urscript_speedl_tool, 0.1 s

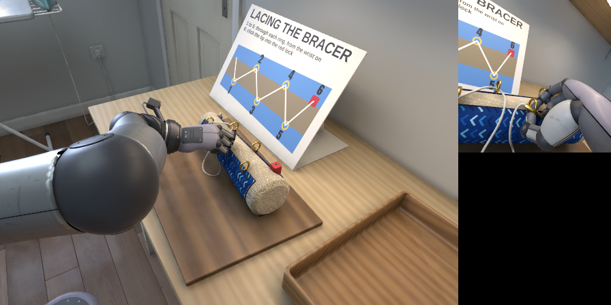R -7 416 528, 47 77 43, 88 -43 -19, 1, tips 15 30 89, 15 50 92, 6 37 57, -8 35 51. Base. Camera 509, 1 63 77, 100 -1 0

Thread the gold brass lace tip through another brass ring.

speedl(in_tool([-0.004, 0.002, 0.002, 0.11, 0.08, -0.55]), a=5)
rq_move(255)
set_thumb([0.000, 0.000, 0.000])
set_index([0.010, -0.016, -0.009])
set_middle([0.000, 0.000, 0.000])
set_ring([0.000, 0.000, 0.000])
set_base([0.000, 0.000, 0.00])
